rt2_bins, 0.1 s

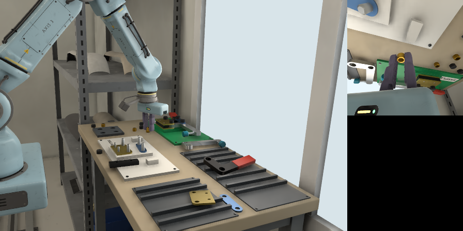R 523 96 52, 2 0 -100, -48 88 0, 14. Base. Camera 160 -897 352, 41 88 -24, 91 -42 3

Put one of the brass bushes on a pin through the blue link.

0 120 110 132 128 128 109 255 128 128 128
